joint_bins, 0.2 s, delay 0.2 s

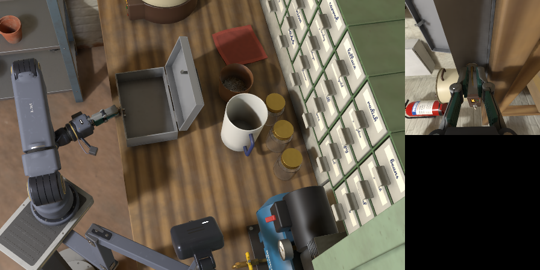R joints -48 74 1 128 -106 98 113, 469 82 910, 91 -41 1, 2 2 -100, 13. Camera -86 -481 2393, 40 17 -90, 55 -83 9

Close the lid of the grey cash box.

123 124 138 133 140 130 127 35
